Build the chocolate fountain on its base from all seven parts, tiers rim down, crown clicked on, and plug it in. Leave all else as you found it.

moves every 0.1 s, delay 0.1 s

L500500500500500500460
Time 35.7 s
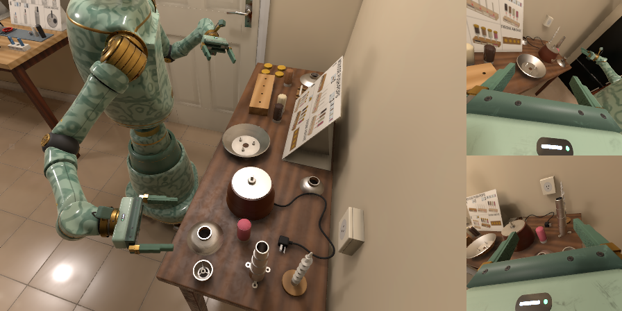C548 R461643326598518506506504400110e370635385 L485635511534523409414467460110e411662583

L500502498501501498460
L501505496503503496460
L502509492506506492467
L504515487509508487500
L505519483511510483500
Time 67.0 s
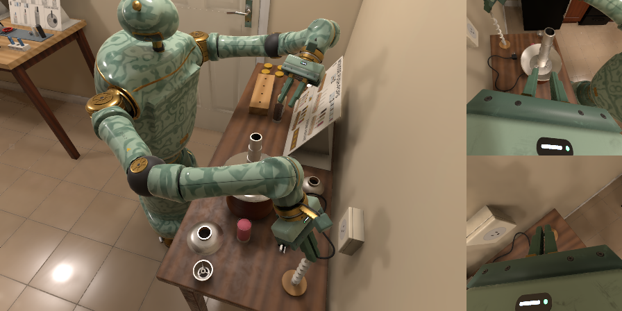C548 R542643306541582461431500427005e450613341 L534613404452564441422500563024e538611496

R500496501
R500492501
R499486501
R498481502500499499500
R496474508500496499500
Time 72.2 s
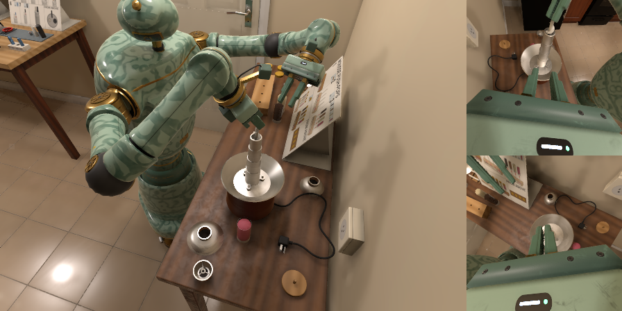C548 R515608378551583524540501409005e434603334 L534613404452564441422500563024e538611496

R498504501500499500500
R499505500
R500505500
R499505501
R499505501
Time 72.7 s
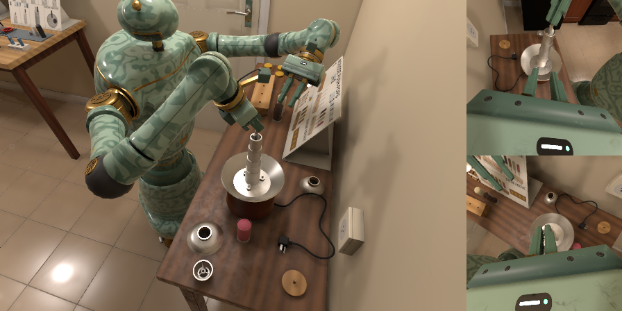C548 R515611378551582524541501409005e434604333 L534613404452564441422500563024e538611496

R499505500
R499505500
R499505500
R499505500
R499505500
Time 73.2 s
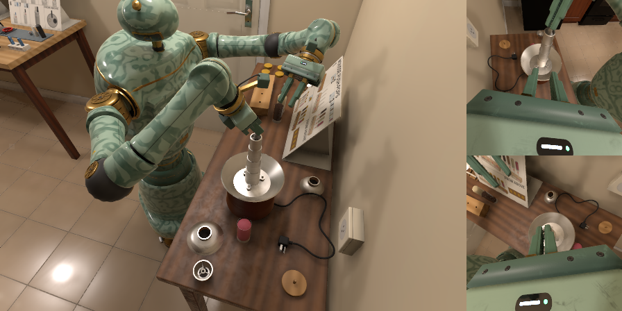C548 R515614378551582524541501409005e433606333 L534613404452564441422500563024e538611496

R499505501
R499506501
R500499500
hold
hold
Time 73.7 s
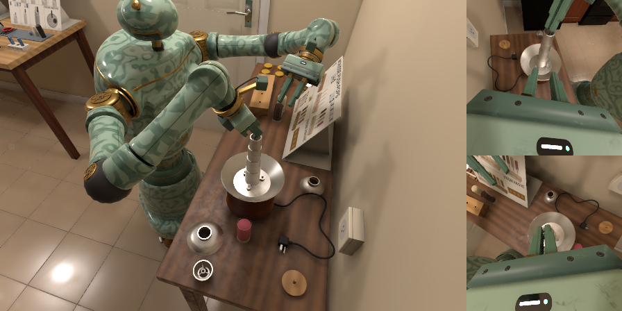C548 R514615378551582524541501409005e433607332 L534613404452564441422500563024e538611496

hold
hold
hold
R500500501500500500522 L503502508500498500540
L506504517500495500540
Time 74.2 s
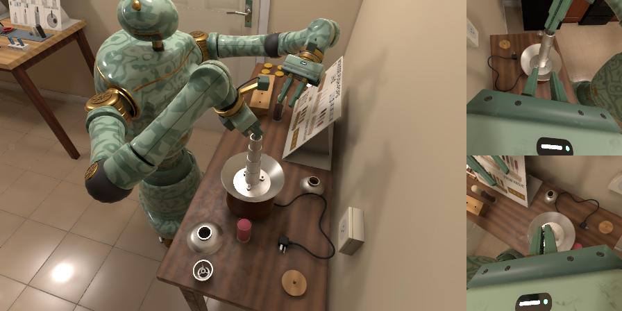C548 R515615378551582524541502409005e433607332 L534613404452564441422500563024e538611496

L512508530501492500533
R499499500 L517512540501489500500
R497496499 L521515550501487501500
R494491499 L523516555502485501500
R489484497 L523516558502485500500
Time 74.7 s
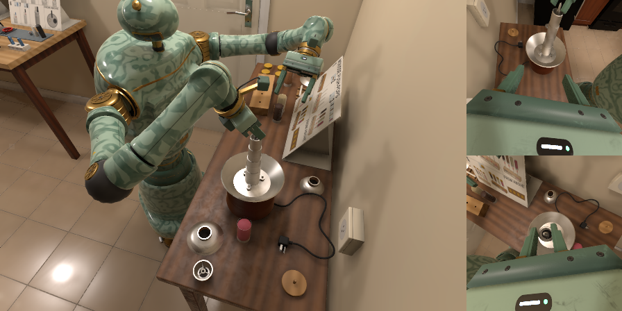C548 R514615377551582524541502409027e433607332 L541618420462565434413499549078e540618516

R484479494500499499500 L523516558502485500500
R476477490500495499500 L524517557502484501500
R468477486500490499500 L524517557502484501500
R458478483501484499500 L524517558502485500500
R452479482501480498500 L524517559502485500500
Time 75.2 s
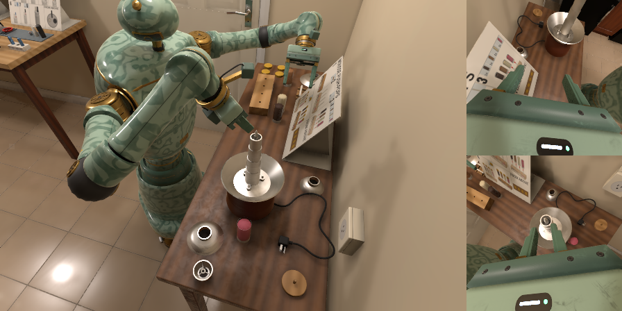C548 R504604373550582528548501412027e425603331 L554627451482567428402497522078e531624546

R452481482501479498500 L524517558502484501500
R456484483501480498500 L524517558502484501500
R467489487501484499500 L524517558502485500500
R478493492501489500500 L524517558502485500500
R489496496 L525517559502484501500
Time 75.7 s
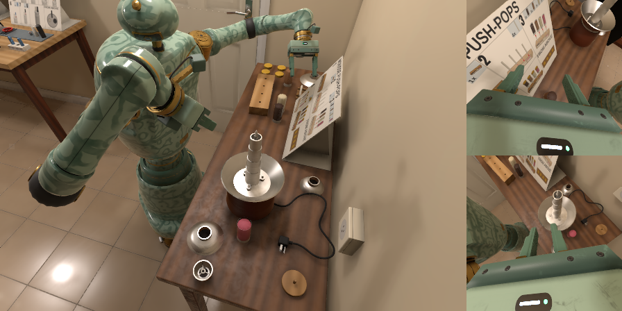C548 R482595364541579546574500433027e409603328 L567637482503569428400497493078e515622568

L525517559502484501500
R499500500 L524517559502484500500
L523517559502484500500
L523517560502484500500
L524517559502484500500
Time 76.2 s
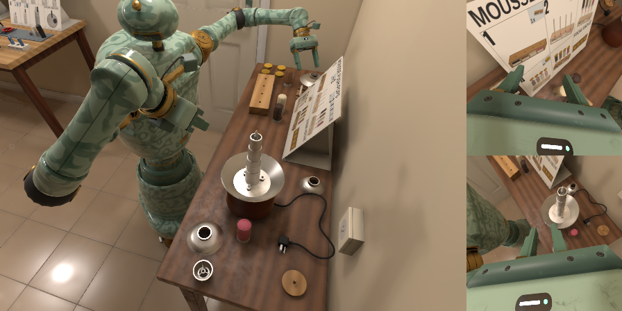C548 R479594363539579548577501436027e407603328 L580646513523571434407496464078e501616578

L524520558502484500500
L522525556502484500500
L521530553502484501500
L521534551502484501500
L521538549502483500500
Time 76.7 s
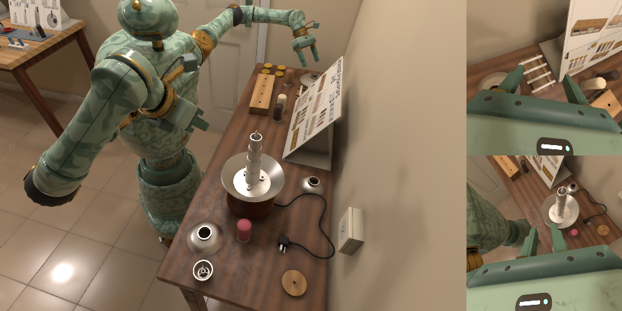C548 R479594363539579548577501436027e407603328 L592658544540573445421497439078e498614580

L520539548502484500500
L517537545501485500500
L515533539501487500500
L512524528502490500500
L508516518501493500500
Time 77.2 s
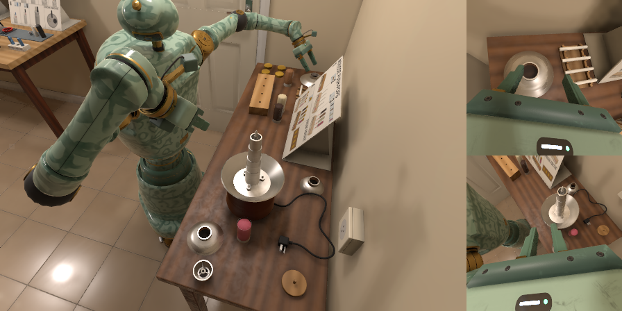C548 R479594363539579548577501436027e407603328 L602677569553575459440499420078e503620577

L504508508
hold
hold
hold
hold
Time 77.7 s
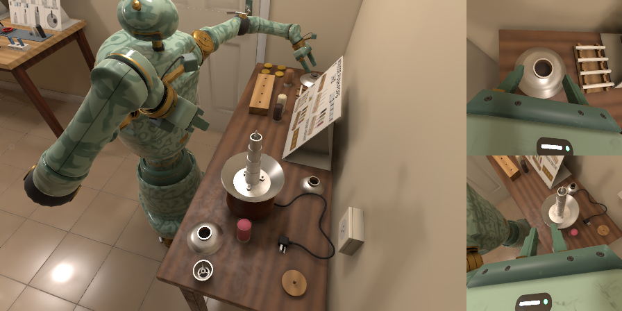C548 R479594363539579548577501436027e407603328 L604682574555575463445499416078e506623576

hold
hold
L500499499
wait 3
L503505498
L507510496
L511515494
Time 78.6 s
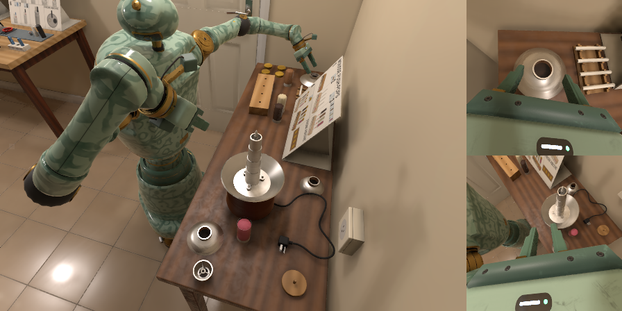C548 R479594363539579548577501436027e407603328 L605683573555575463445499416078e506623575

L513516493501499500500
L511514494
L507509496
L503504498
hold
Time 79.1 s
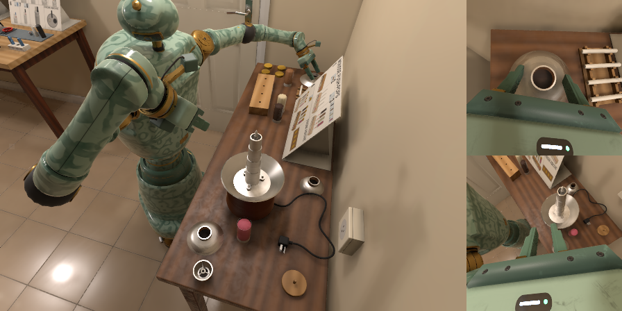C548 R479594363539579548577501436027e407603328 L610690570555576464446500416078e512630570

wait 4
L500499501
hold
hold
hold
L499500500500500500460
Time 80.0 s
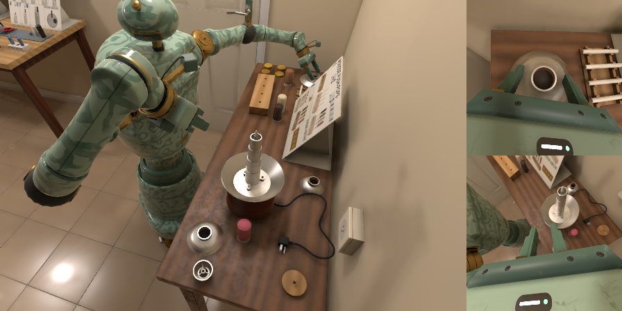C548 R479594363539579548577501436027e407603328 L610690570555576465446500416078e513630569

L499500500500500500460
L500499501500500500460
L500499501500500500490
L499497500500500500490
L499492499500500500490
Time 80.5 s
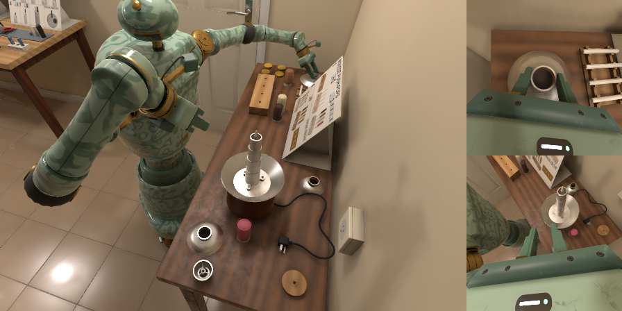C548 R479595363539579548577501436027e407603328 L610690570555576465446500416048e513630569

L498483498500501500500
L496474494
L493465488499503500500
R499499500500500499500 L488457480499505499500
L485451471499507500500
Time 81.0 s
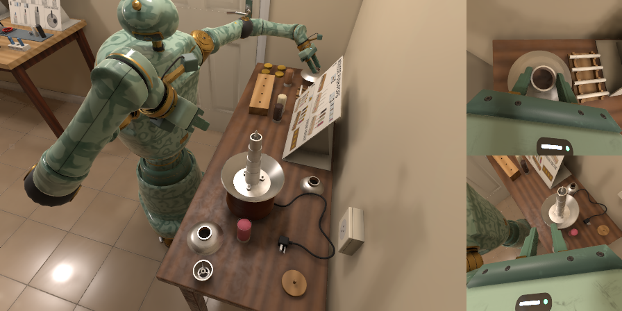C548 R479594363539579548577501436027e407603328 L608678566554576463443500418048e509625573

L482449465500508500500
L481448463500509500500
L480448462499509500500
L480448462499509500500
L480448462499509500500
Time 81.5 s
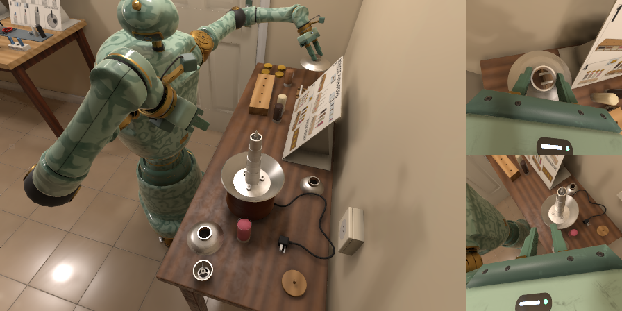C548 R479594363539579548577500436027e407603328 L599651548548575456432500426048e501616579

L480447463499509500500
L480448462500509501500
L480448462500509501500
L480448462499509500500e524503485
L480449461499509500500
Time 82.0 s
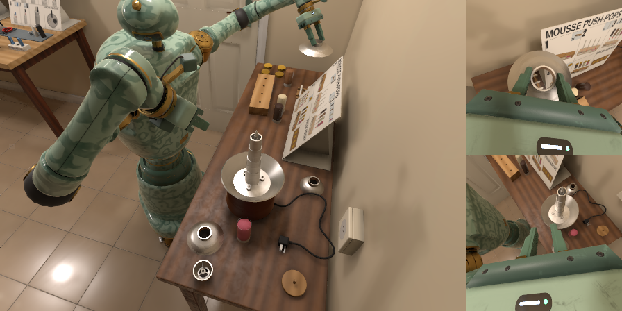C548 R479594363539579548577500436027e407603328 L589623528541576449422500438048e505616576

L480450460499509500500e528493478
L479457457500509500500
L477465454500509500500
L474477450500509500500
L472487445499509500500
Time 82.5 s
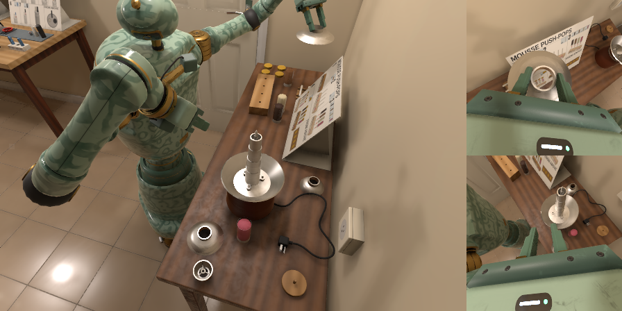C548 R479594363539579548577500436027e407603328 L578601505532576443413500451048e518613565

L470495442499508500500
L470499441499508500500
L470499441500509500500
L469499441500509500500
L469499440499509500500
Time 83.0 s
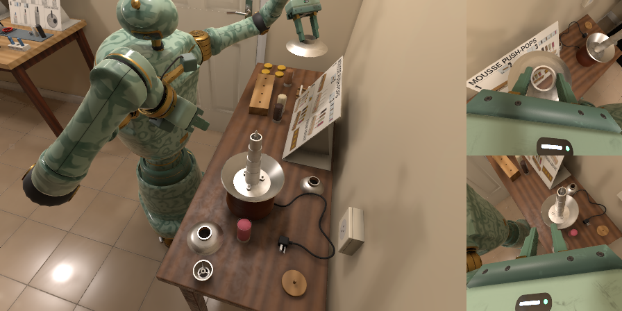C548 R479594363539579548577500436027e407603328 L563599475524576439407500464048e527612553

L470500440499509501500
L470500441499509501500
L470500441499509500500
L469499441499508500500
L469499441500508500500
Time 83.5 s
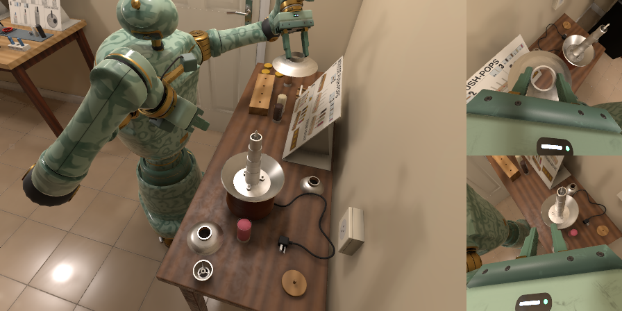C548 R479594363539579548577500436027e407603328 L547600443513575436402500479048e536610531

L470499440500508500500
L470499440499509500500
L470499441499509500500
L470500441499508500500e494496446
L470499441499508500500e490497445
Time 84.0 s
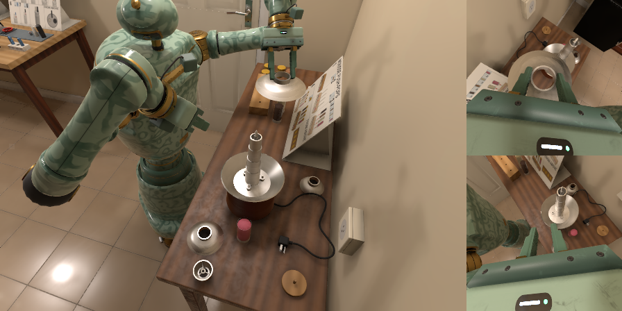C548 R479594363539579548577500436027e407603328 L530599412503576435400500495048e538605504

L470500441499508500500
L471501443499508500500
L472504447499508500500
L478511455499507500500
L484519467499506500500
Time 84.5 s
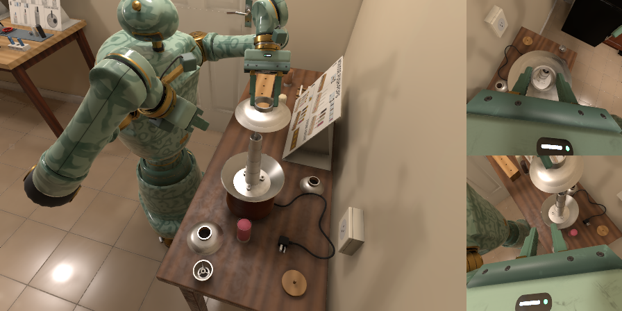C548 R479594363539579548577500436027e407603328 L515601382493576435400499509048e530602477

R500500501 L491524480498504500500
L497525492499502500500
L500522498
L500515500
L500508501
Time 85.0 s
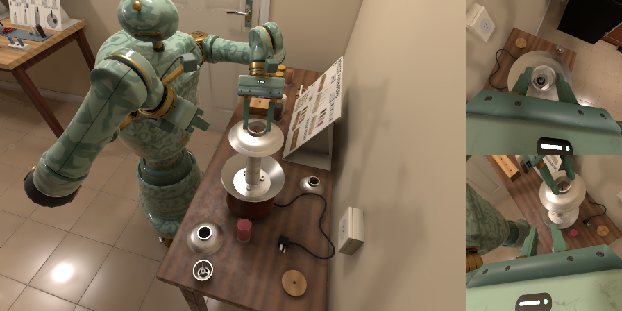C548 R479594363539579548577500436027e407603328 L512613374490575435401500514048e528609470

L500503501e500507499
Le499505498
hold
hold
L499501500
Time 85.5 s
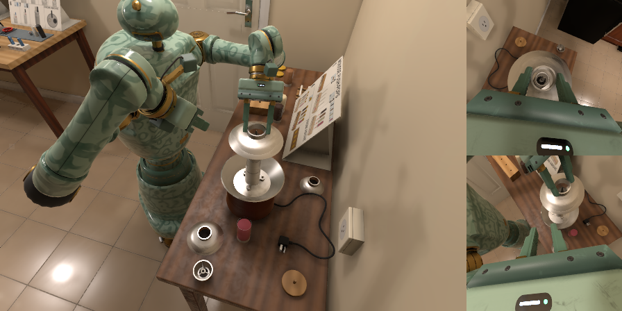C548 R479594363539579548577500436027e407603328 L512614375490575435401500514048e528612470

L499504500
L499510500
L500517500500500501500
L500524500
L500528500
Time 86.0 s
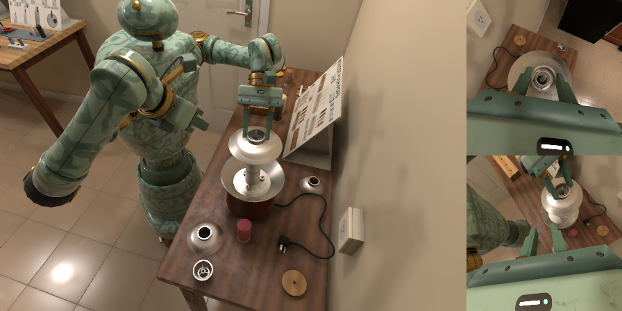C548 R479594363539579548577500436027e407603328 L512620374490575435401499514048e529615471

L499529500
L500528500
L500521501
L500514501
L499507501
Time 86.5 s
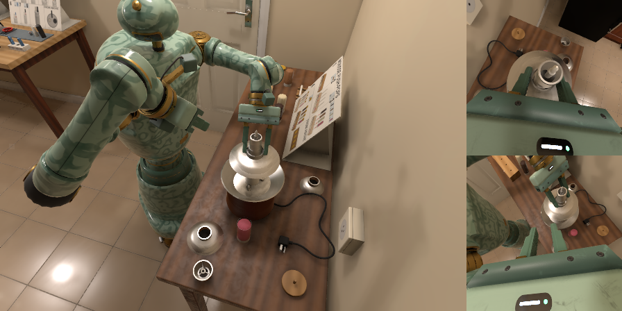C548 R479595363539579548577500436027e407603328 L511634374489575435401499514048e530625473

hold
hold
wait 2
L499500501499500499500
L499502501
L499504501
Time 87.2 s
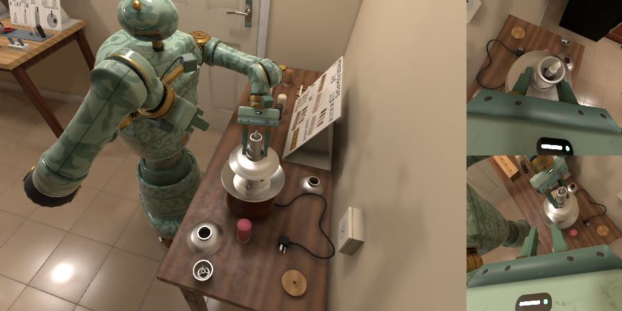C548 R479595363539579548577500436027e407603328 L511636374490575434401500514048e530627473

L500505500
L500505500
L500505501
L500505501
L500505501
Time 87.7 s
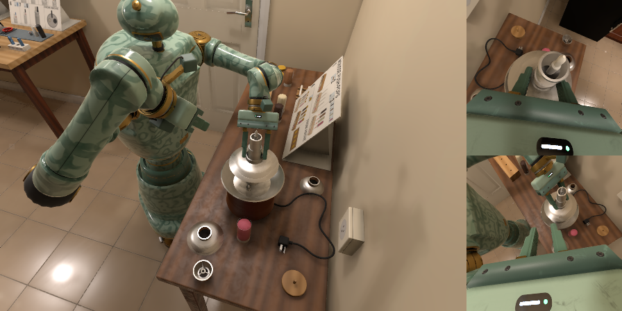C548 R479595363539579548577500436027e407603328 L511639374490575434401500514048e530629474

L499505501
L499505500
L500505500
L500505500
L500505501
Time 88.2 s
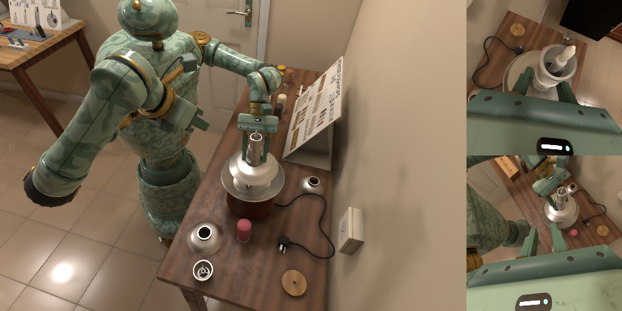C548 R479595363539579548577500436027e407603328 L511642374490575434401499514048e530631475

L499505501
L499505501
L500505500
L500505500
L499505501
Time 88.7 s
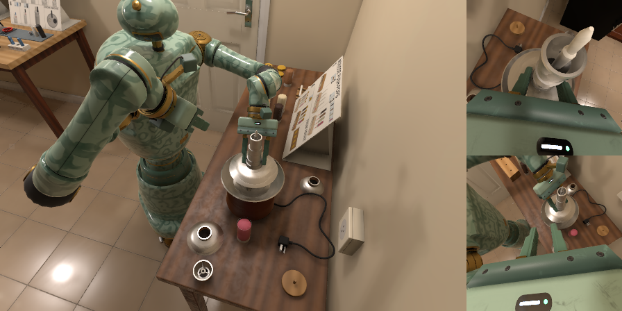C548 R479594363539579548577500436027e407603328 L511645374490575434401500514048e530633475

L499505501
L500505500
L500505500
L500505501
L499505501
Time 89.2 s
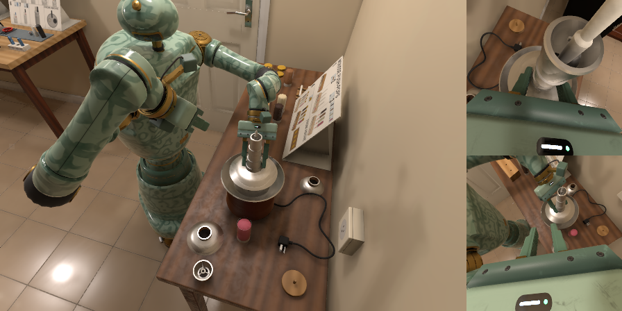C548 R479595363539579548577500436027e407603328 L511648374490575434401500514048e530635476

L499505500e498508500
L500504500
L500504500
L500499500
hold
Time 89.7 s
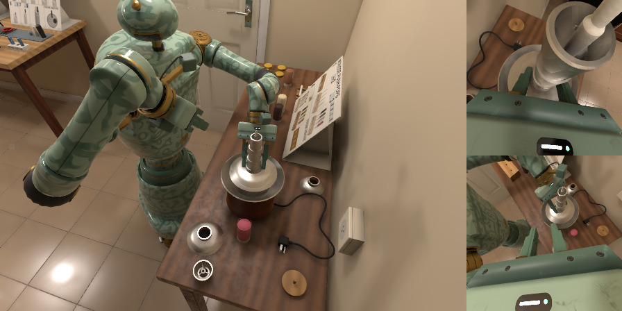C548 R479594363539579548577500436027e407603328 L511649374490574434401499514048e529637476

hold
hold
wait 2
R499508498500502500540 L499500501500500500522
R498518496500504501540
R497532492499507501536
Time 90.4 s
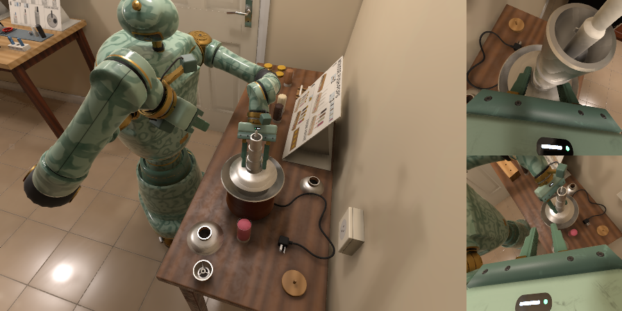C548 R479596363540579547577500436038e406604328 L511649374490575434401499514066e529637476

R496544489499509501500 L500498500
R495555486499512502500 L500496503
R494561484499513502500 L500492507
R494563484499514502500 L501487512
R494563484499514502500 L501481516
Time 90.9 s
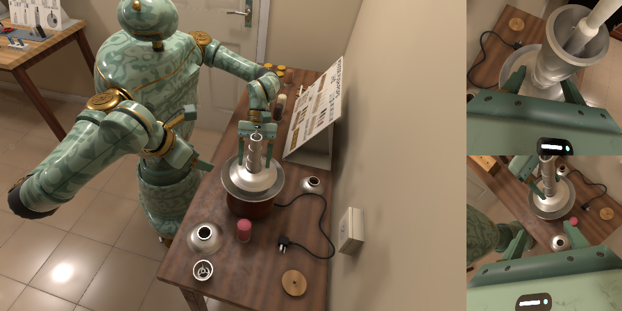C548 R477621356545580538564501423074e391615327 L511648376490575434401499514070e530636477

R494563484499513502500 L501474521500502500500
R494563483498513502500 L500467525501504500500
R494562483498514502500 L499461528501505499500
R494561483499514502500 L497457530502507499500
R494557485499513502500 L496454532502508500500
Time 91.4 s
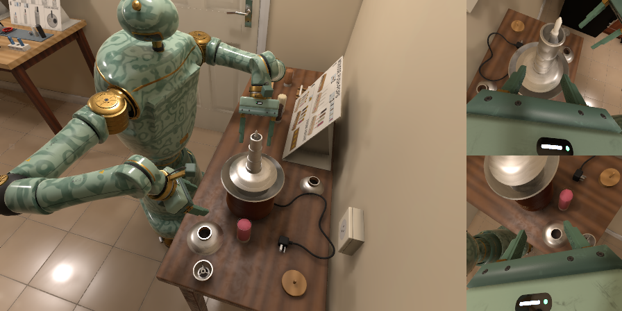C548 R474655347550583525542501409074e374619332 L512633387488575435402500519070e535627484

R495551486499511502500 L496452533502509500500
R496537490499508501500 L496451533502509499500
R497524493499506500500 L496452532503509499500
R498512497 L495455530503508500500e499471511
L496461527502507500500
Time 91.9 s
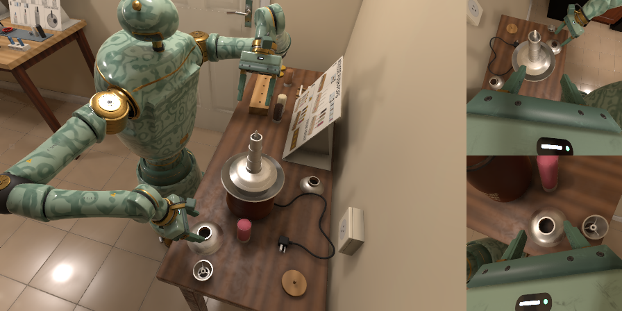C548 R472679341552584515526501403074e372619333 L511608404479577440406501533070e537610492

L498470520501506500500
L498480513501504500500
R500499500 L498490507
hold
hold
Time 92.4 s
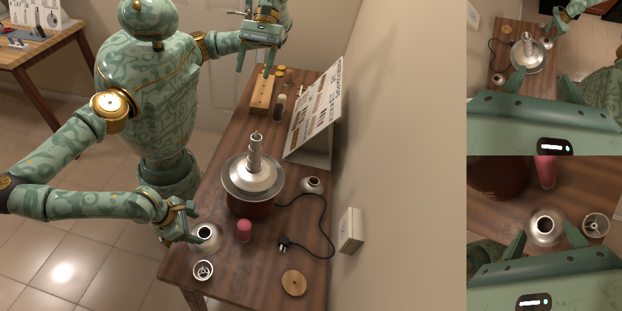C548 R472680341552584514525501403074e372620333 L510595413474579444409500541070e536600495

L500500500
hold
hold
R503505501500500501500
R507511502
R510516503
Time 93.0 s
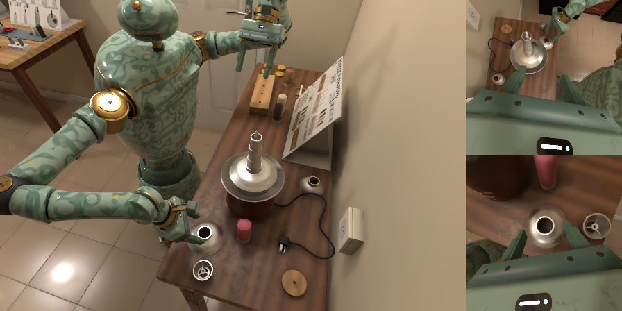C548 R473681341551585514525501403074e373620333 L510595413474579444409500541070e536600495

R510518503
R508515503
R506510502
R503505501
hold
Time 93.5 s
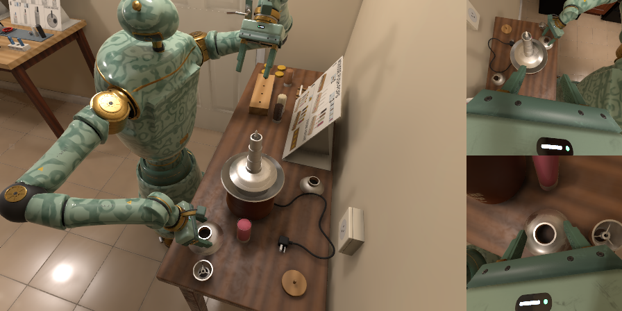C548 R477689343551585514525501403074e378624331 L510595413474579444409500541070e536600495

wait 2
R500500500499500500460
R500500501499500500460
R500499501500500500460
R499499500501500500490
R499497500500500500490
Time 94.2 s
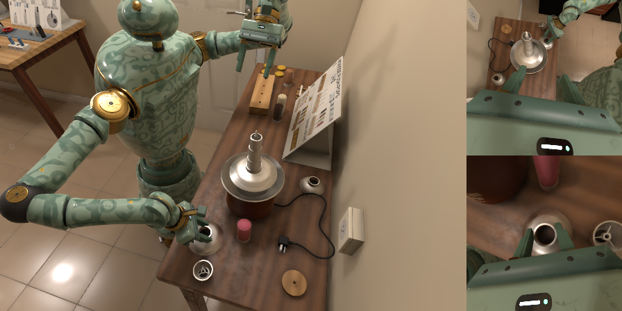C548 R477689343551585514525501403043e379625331 L510595413474579444409500541070e536600495

R499493500500500500490
R501484501
R502474502
R503464504
R506454507500501500500
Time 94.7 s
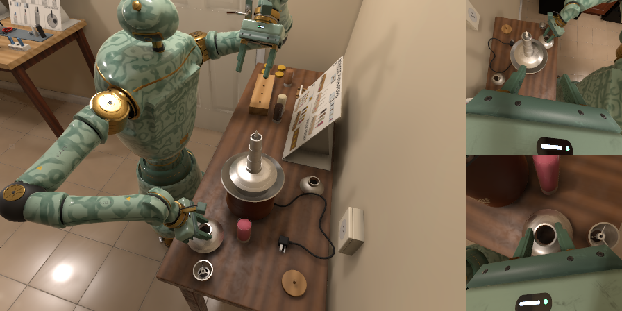C548 R478683343551585514525501403043e378623331 L510595413474579444409500541070e536600495

R509447509
R511443511500501500500e515492494
R512441512500501500500
R512439512
R512440512500501500500
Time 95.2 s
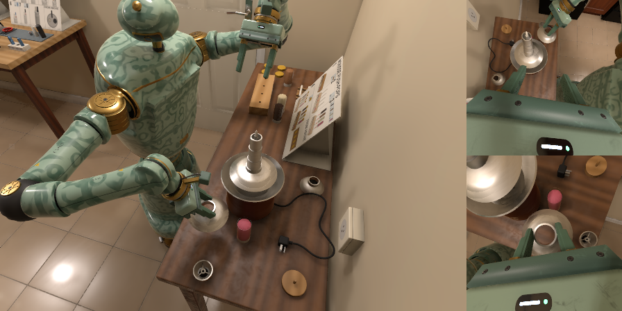C548 R483655347551585513523501403043e383620329 L510595413474579444409500541070e536600495

R513440512500502500500
R513440512
R512440512500501500500
R512440512500501499500
R512440512500501499500
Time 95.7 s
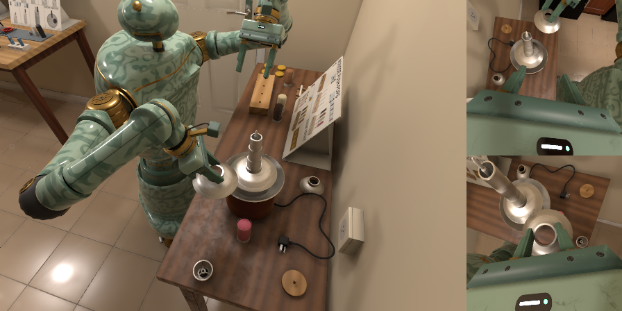C548 R489623353551585512521501402043e401612326 L510595413474579444409500541070e536600495

R513444513500502500500
R515450514
R520463518
R525480523500501499500
R530500528500502499500
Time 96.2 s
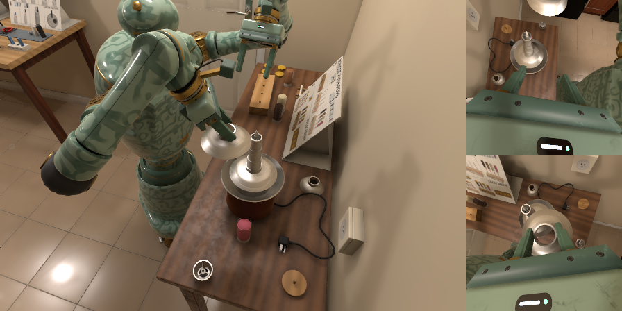C548 R497596361551585511519501402043e419596331 L510595413474579444409500541070e536600495

R534516531
R531525529
R525528523500501499500
R516527515
R507525508
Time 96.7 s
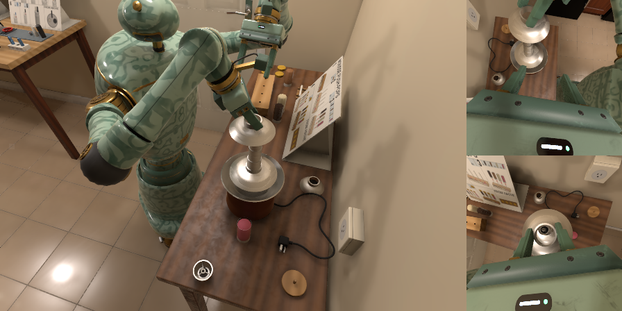C548 R513604375552585509516501401043e435597336 L510595413474579444409500541070e536600495

R502520503
R500514500
R499508500
hold
hold
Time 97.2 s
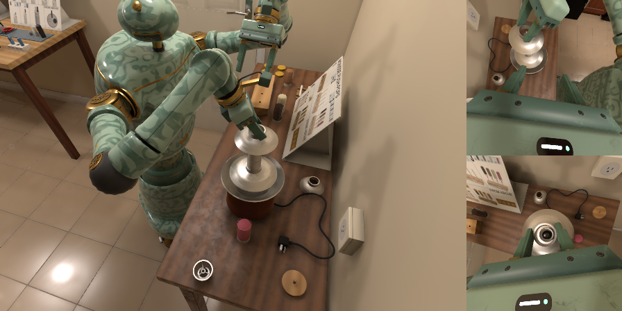C548 R515613377552585509516501401043e436602335 L510595413474579444409500541070e536600495

hold
R499502500500500501500
R500506500
R500514501
R499520500499500500500
R499520500
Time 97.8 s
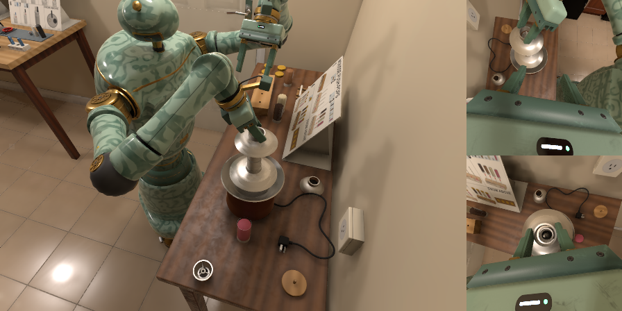C548 R516617377551585509516501401043e436604334 L510595413474579444409500541070e536600495

R500516500
R499509501
hold
hold
hold
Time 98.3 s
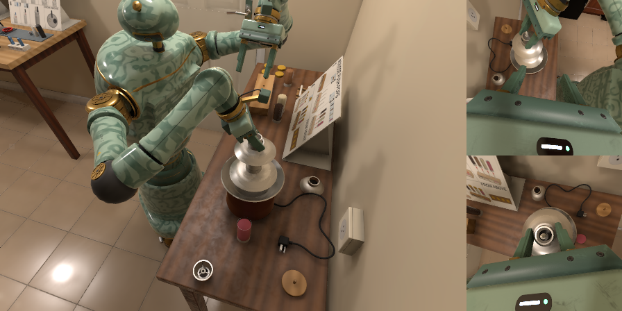C548 R515624377551585508516500401043e435608333 L510595413474579444409500541070e536600495

hold
R500500500
R500502500
R499504500501500499500
R499505500
R499506500500500500500
R499505501
